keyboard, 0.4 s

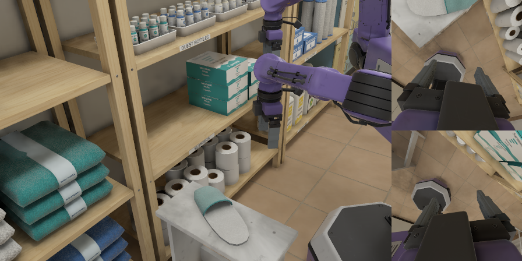R 248 461 1242, 0 100 0, -10 0 100, 94. L 182 566 899, 0 100 0, -10 0 100, 94. Camera 1282, -3 51 86, 100 6 0

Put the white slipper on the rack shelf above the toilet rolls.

R> a13 f8 s12 q4 j1 L> d2 s18
